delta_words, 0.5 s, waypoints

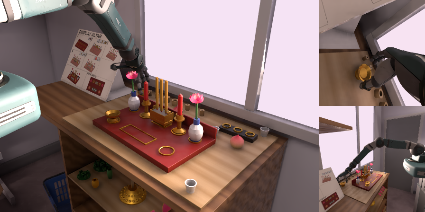R -70 446 1166, 18 98 3, 21 -7 98, 74, tips 15 2 125, 24 91 126, 6 91 125. Base. Camera 509, 0 42 91, 100 -1 0

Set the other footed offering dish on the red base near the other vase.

R right 1 down 21 near 2 close 9t500506500i500496500m500494500 B500500500
